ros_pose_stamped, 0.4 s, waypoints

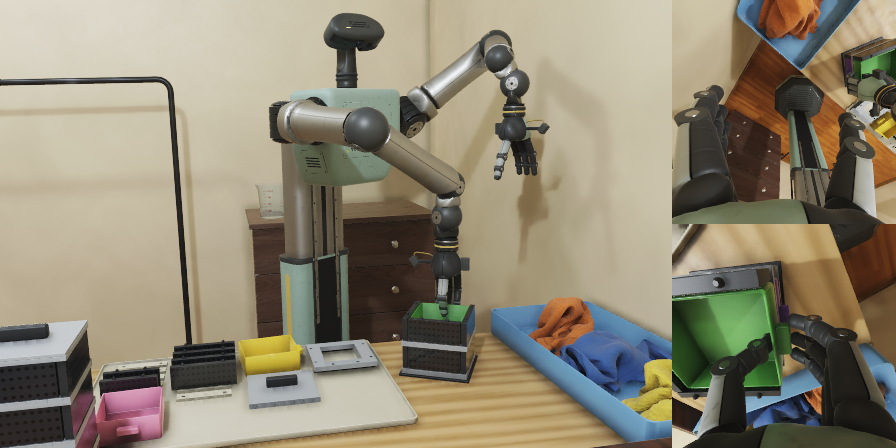R 462 -74 123, 1 -4 -100, -43 90 -4, 14, tips 0 -17 145, 23 13 146, 0 14 147, -23 14 146. L 482 204 445, 0 0 -100, 0 -100 0, 126, tips 0 76 145, 23 -74 147, 0 -74 147, -23 -74 147. Base. Camera 1373 -1314 607, -71 68 -17, 69 72 -3
right_pose: {position: {x: 0.4622, y: -0.0739, z: 0.1226}, orientation: {x: -0.220, y: 0.975, z: -0.019, w: 0.003}}
right_gripper: {position: 0.0135}
right_thumb: {thumb_x: 0.0000, thumb_y: -0.0171, thumb_z: 0.1447}
right_index: {index_x: 0.0230, index_y: 0.0131, index_z: 0.1465}
right_middle: {middle_x: 0.0000, middle_y: 0.0142, middle_z: 0.1466}
right_ring: {ring_x: -0.0230, ring_y: 0.0136, ring_z: 0.1460}
left_pose: {position: {x: 0.4819, y: 0.2037, z: 0.4450}, orientation: {x: 1.000, y: 0.000, z: -0.001, w: 0.000}}
left_gripper: {position: 0.1261}
left_thumb: {thumb_x: 0.0000, thumb_y: 0.0757, thumb_z: 0.1449}
left_index: {index_x: 0.0230, index_y: -0.0740, index_z: 0.1466}
left_middle: {middle_x: 0.0000, middle_y: -0.0740, middle_z: 0.1466}
left_ring: {ring_x: -0.0230, ring_y: -0.0740, ring_z: 0.1466}
base: {forward: 0.0000, left: 0.0000, turn_left: 0.000}

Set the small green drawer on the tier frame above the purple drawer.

right_pose: {position: {x: 0.4621, y: -0.0737, z: 0.1232}, orientation: {x: -0.220, y: 0.975, z: -0.020, w: 0.003}}
right_gripper: {position: 0.0183}
right_thumb: {thumb_x: 0.0000, thumb_y: -0.0194, thumb_z: 0.1442}
right_index: {index_x: 0.0230, index_y: 0.0154, index_z: 0.1468}
right_middle: {middle_x: 0.0000, middle_y: 0.0174, middle_z: 0.1469}
right_ring: {ring_x: -0.0230, ring_y: 0.0161, ring_z: 0.1464}
left_pose: {position: {x: 0.4819, y: 0.2044, z: 0.4449}, orientation: {x: 1.000, y: 0.000, z: 0.000, w: 0.000}}
base: {forward: -0.0007, left: 0.0000, turn_left: 0.000}
